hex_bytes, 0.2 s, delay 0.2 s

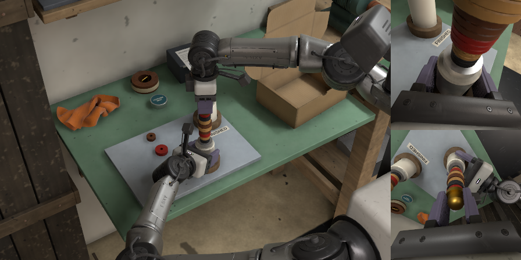R 12 952 1083, 0 100 0, 3 0 -100, 26. L 12 1128 1082, 52 35 78, 84 0 -55, 58. Base. Camera 1989, -1 69 72, 100 1 0

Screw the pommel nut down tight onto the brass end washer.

8058028008107F74E19B08008008008008008007BF800800800
